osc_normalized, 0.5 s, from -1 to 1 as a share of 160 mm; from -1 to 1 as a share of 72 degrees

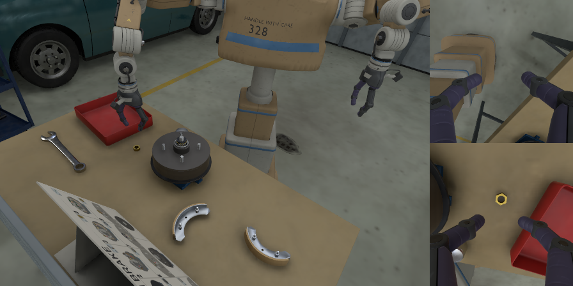R 422 -460 120, 1 0 -100, -28 -96 0, 43, tips 0 -30 146, 0 30 147. L 307 311 258, 0 0 -100, 100 9 0, 50, tips 0 34 145, 0 -33 146. Base. Camera 1176 -108 744, -76 -5 -65, -14 99 8

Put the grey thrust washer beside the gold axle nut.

[0.155, 0.448, 0.409, 0.000, 0.000, 0.000, 0.32, 0.000, 0.000, 0.000, 0.000, 0.000, 0.000, 0.000, 0.000, 0.000, 0.000, 0.000, 0.000, 0.20, 0.000, 0.000, 0.000, 0.000, 0.000, 0.000, 0.000, 0.000, 0.000]
